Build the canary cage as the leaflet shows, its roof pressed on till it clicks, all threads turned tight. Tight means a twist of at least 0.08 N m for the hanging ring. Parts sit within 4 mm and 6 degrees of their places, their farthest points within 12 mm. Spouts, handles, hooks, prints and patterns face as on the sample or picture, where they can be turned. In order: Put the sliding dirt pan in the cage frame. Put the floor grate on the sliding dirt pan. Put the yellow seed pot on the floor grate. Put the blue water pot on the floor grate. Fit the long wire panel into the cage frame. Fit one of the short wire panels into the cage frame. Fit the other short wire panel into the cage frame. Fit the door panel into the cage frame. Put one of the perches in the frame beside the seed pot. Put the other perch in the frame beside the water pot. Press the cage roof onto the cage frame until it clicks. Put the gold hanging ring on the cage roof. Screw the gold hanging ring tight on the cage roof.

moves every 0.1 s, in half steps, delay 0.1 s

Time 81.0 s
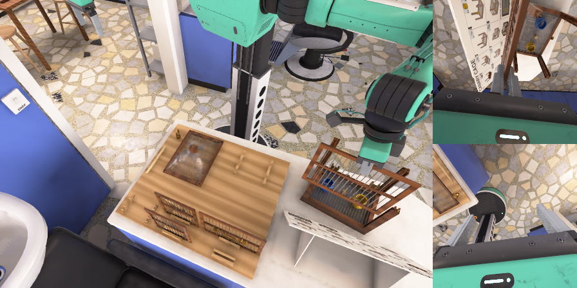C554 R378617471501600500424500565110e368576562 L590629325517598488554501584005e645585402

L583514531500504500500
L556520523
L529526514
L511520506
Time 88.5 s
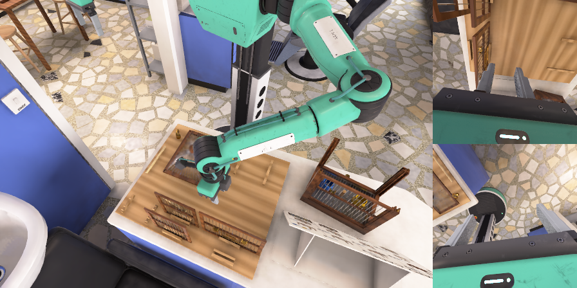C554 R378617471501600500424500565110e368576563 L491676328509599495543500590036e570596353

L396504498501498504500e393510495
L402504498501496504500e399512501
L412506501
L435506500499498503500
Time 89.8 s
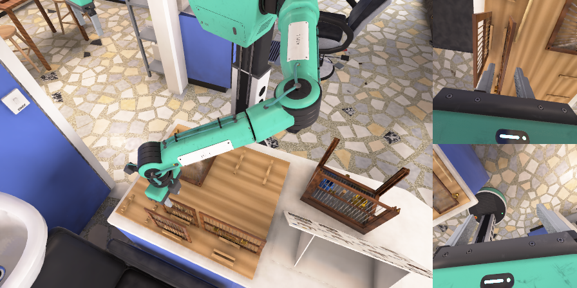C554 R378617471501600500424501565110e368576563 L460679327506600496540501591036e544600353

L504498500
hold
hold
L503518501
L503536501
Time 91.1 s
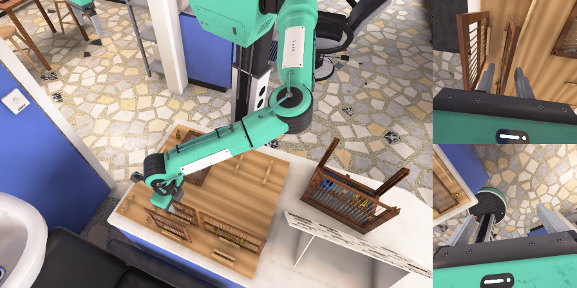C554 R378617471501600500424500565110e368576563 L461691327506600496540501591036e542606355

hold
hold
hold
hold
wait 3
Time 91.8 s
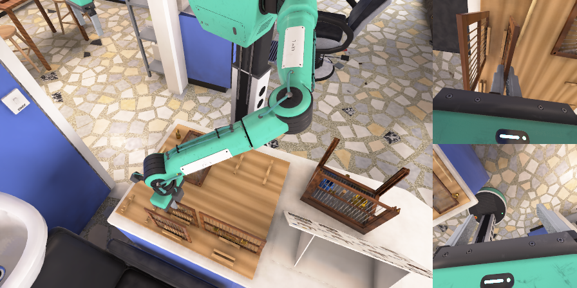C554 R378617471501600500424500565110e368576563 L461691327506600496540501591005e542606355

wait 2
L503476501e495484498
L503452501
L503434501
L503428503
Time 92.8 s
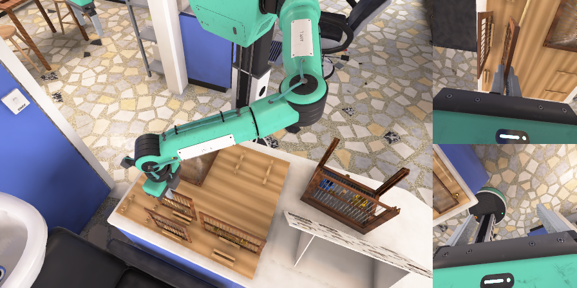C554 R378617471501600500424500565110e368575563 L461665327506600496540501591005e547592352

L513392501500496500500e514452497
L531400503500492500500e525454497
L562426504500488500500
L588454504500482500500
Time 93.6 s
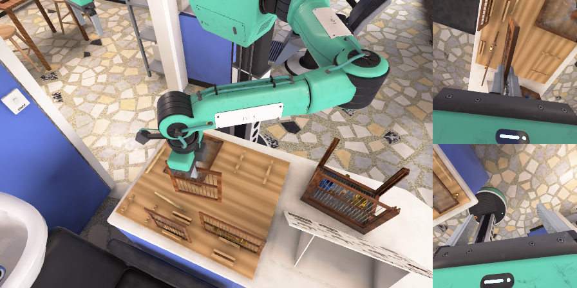C554 R378617471501600500424500565110e368575563 L490638328506600497518501598005e577582353

L613490507502474499500
L610490506502474499500
L612490505500476500500
L612490505500476500500
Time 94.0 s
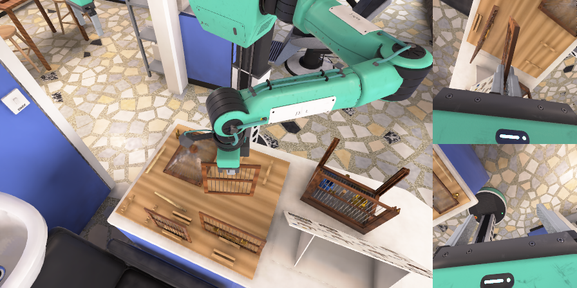C554 R378617471501600500424501565110e368576563 L511637329506600499502501600005e599582360

L612490505500476500500
L612490505502476499500
L612490505501476497500
L610490506499474498500
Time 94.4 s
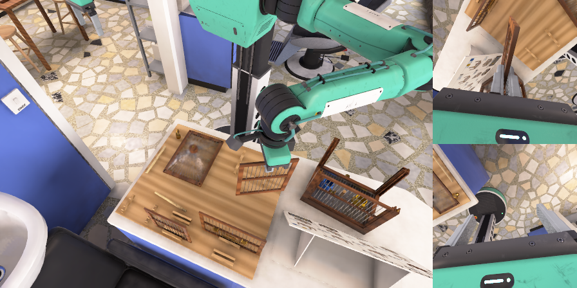C554 R378617471501600500424500565110e368576562 L538635330506600501482500598005e618584371

L610490506500474500500
L611490508500476500500
L611490508500476500500
L610490506500476500500
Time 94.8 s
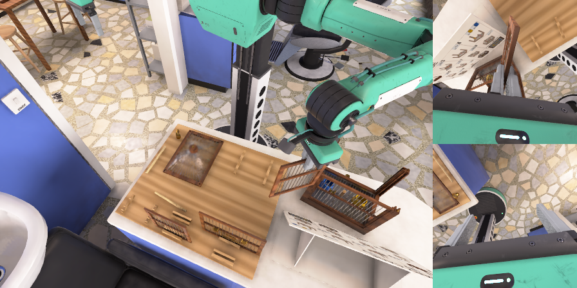C554 R378617471501600500424500565110e368576562 L559634330506600501466501594005e634586385

L610492506502476499500
L610494506501476497500
Re499500496 L610494506499474498500e539512560
L610494506500474500500e537514561
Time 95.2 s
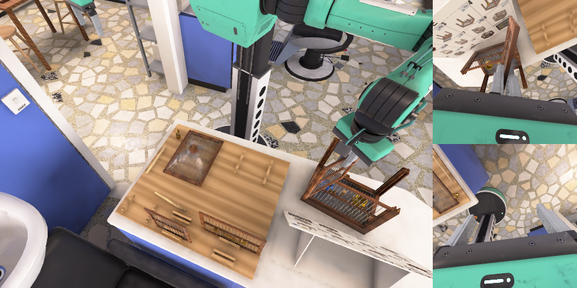C554 R378617471501600500424500565110e368576562 L583632331506600503449500586005e644588399

L610496506500476500500e531512557
L610498506500476500500e528508555
L608498507500476500500e521510548
L610498506499476498500
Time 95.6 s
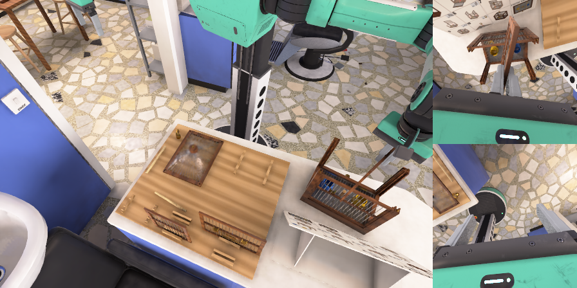C554 R378617471501600500424500565110e368576562 L607632332504600504434499575005e650590412

L610498506499476498500
L608498507499476498500
L599496506500476500500
L586500505500480500500
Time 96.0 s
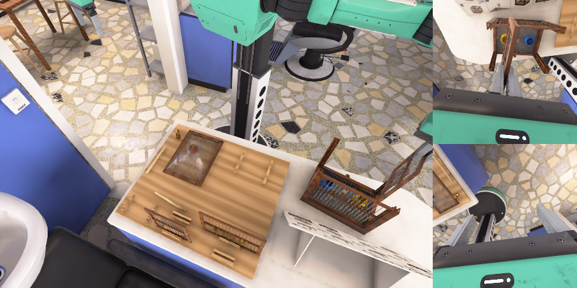C554 R378617471501600500424500565110e368575562 L630632333504600505421500562005e653591419

L558514505499488498500e504506511
L529524503499494498500e502508506
L510516503
hold
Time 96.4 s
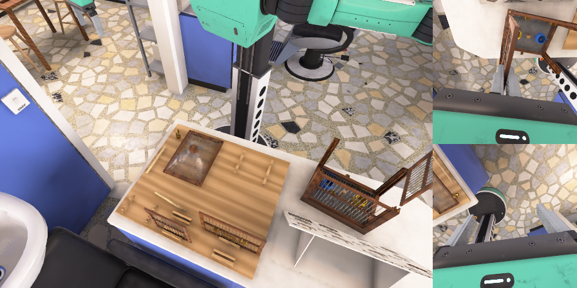C554 R378617471501600500424500565110e368576562 L641636333503600506416500555005e654592421

hold
hold
hold
L500498504
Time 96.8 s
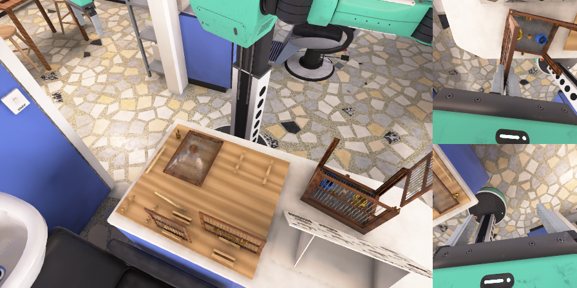C554 R378617471501600500424500565110e368576562 L641636333503600505416500555005e654591422

L498498505
hold
L498496505
hold
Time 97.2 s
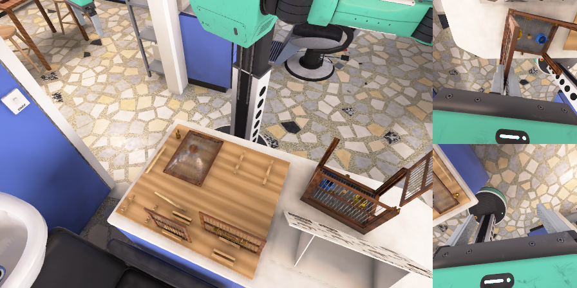C554 R378617471501600500424500565110e368576562 L641636334503600506416500555005e654591422

L500498504
hold
L501500502
L503504501
L503506501498502501500
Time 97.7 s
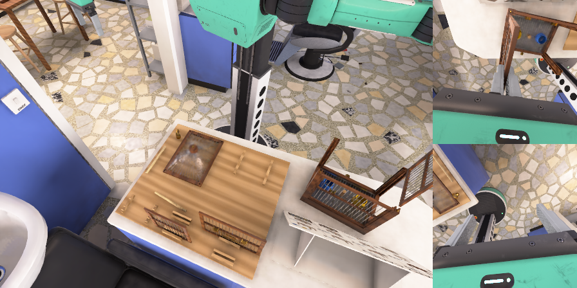C554 R378617471501600500424500565110e368576562 L641637334503600506416500555005e654591422

L501506502
L501506502
L499508503
L500508504
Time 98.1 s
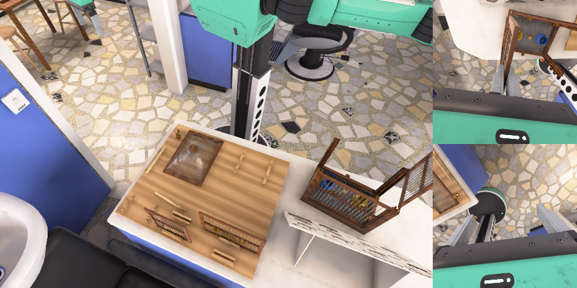C554 R378617471501600500424500565110e368576562 L641639333503600505417500556005e654592422

L500508504
L501506504
L499502503
hold
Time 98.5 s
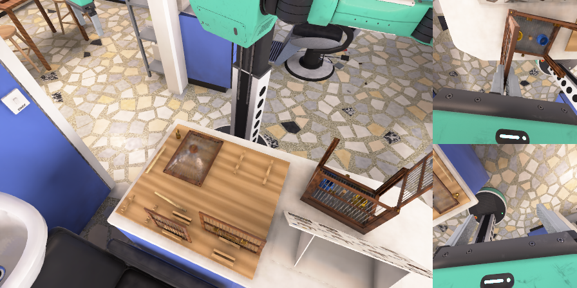C554 R378617471501600500424500565110e368576562 L641641333503600505417500556005e654592422

hold
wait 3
L501496502
hold
hold
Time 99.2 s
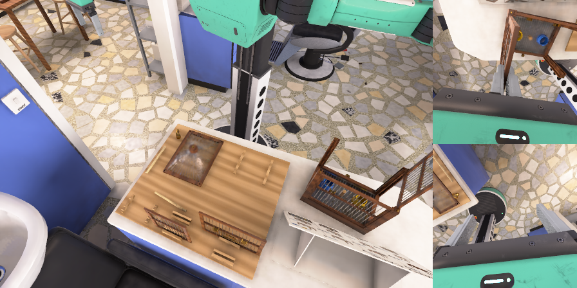C554 R378617471501600500424500565110e368576562 L641641333503600505417500556005e654592422

hold
L499512503
L499528503
L499538503
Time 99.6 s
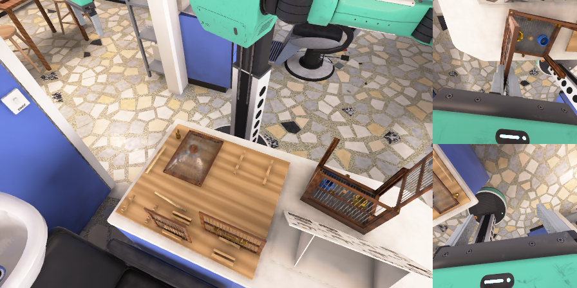C554 R378617471501600500424500565110e368576562 L641644333503600505417500556005e654592422

L499544503499500498500e498508494
L499554503e497512493
L499564503500500500500
L501570504
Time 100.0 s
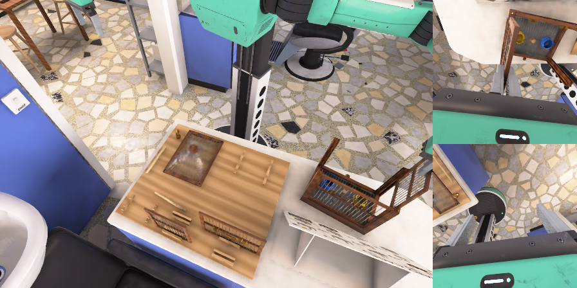C554 R378617471501600500424500565110e368576562 L641658333504600505417500556005e654593422

L501570504
L500572504
L499570503e494508485
L499566503e493512483
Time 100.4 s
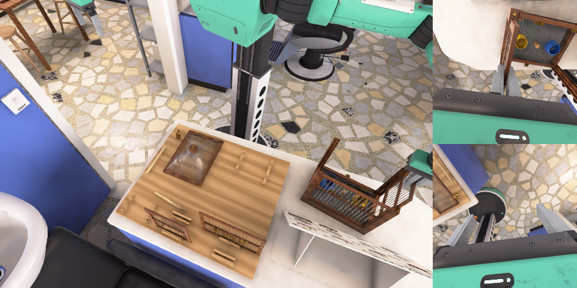C554 R378617471501600500424500565110e368576562 L641672333504600505417500556005e653594419

L501558502
L500542504
L500524504
L500516504
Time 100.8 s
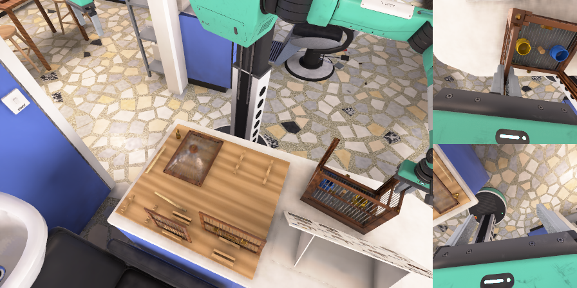C554 R378617471501600500424500565110e368576562 L641683333504600505417501556005e652595417

L500512504
L499506503
hold
hold
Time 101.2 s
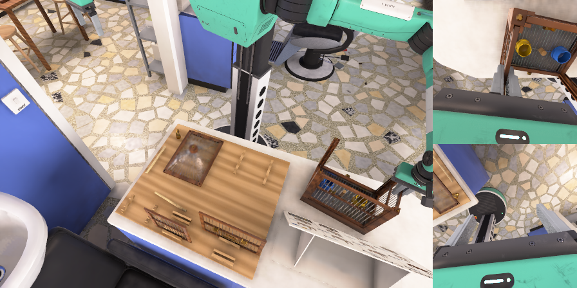C554 R378617471501600500424500565110e368576562 L641685333504600505417501556005e652595415

L501498504500500500525
hold
hold
hold
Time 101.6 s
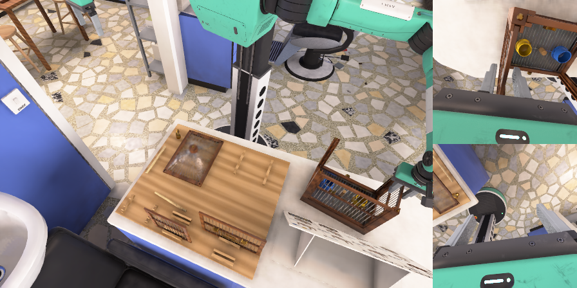C554 R378617471501600500424500565110e368576562 L641685333504600505417500556030e652595415

L499494503
L499474503
L494452502500500500506
L479432502500504500500e504500511
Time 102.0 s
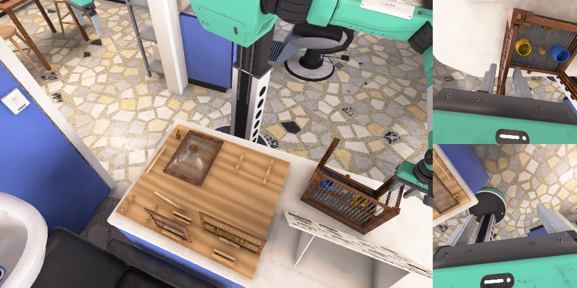C554 R378617471501600500424500565110e368576562 L640680333504600505417500556036e652594417

L457424500500510500500e502500506
L427442495500516500500e496498491
L402468492500522500500
L390484490500524500500
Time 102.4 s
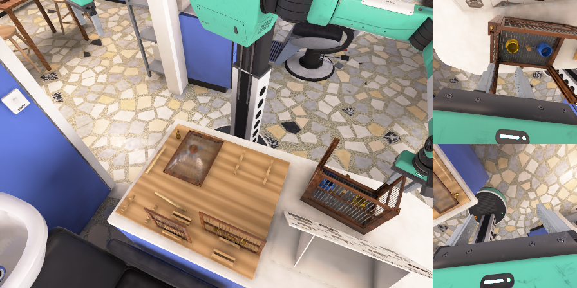C554 R378617471501600500424500565110e368576562 L626668332505600505424501565036e652593415

L391488492500524500500
L389488492500524500500
L389490492500524500500
L389490492501524502500e467492438
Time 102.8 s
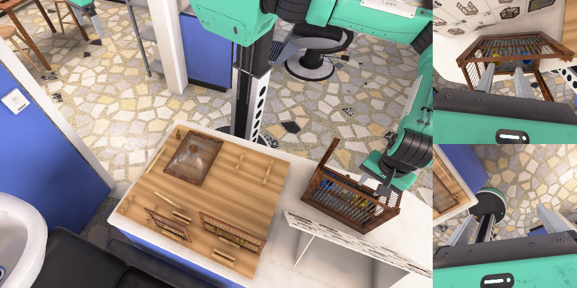C554 R378617471501600500424500565110e368576562 L602666329506600504437501577036e647590404

L391490492501522502500e462494436
L391488492500522500500
L389488490500524500500
L389490492500524500500
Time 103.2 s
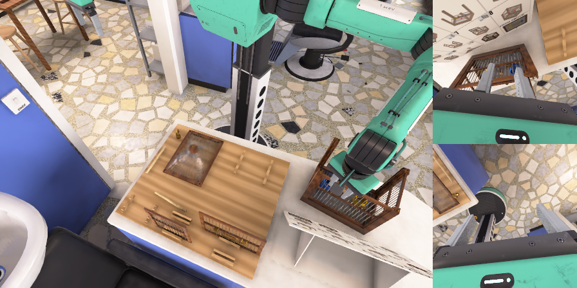C554 R378617471501600500424500565110e368576562 L578664326507600503451501587036e638588390

L389490492499524503500
L391490492499524503500
L391492492500524500500
L389496492500524500500
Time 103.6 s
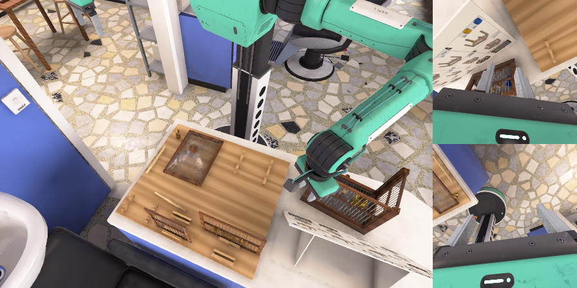C554 R378617471501600500424500565110e368576562 L554663324507600502467501595036e624585376

L389504490500524500500e412484436
L391510492500524500500e409486439
L393512491498524501500e405488445
L391516492499522503500
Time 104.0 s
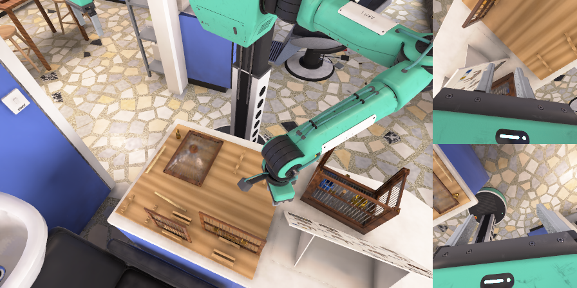C554 R378617471501600500424500565110e368576562 L530665321508600501485501599036e605582363

L391516492499522503500
L393516491500524500500
L393516491500524500500
L391516492500524500500
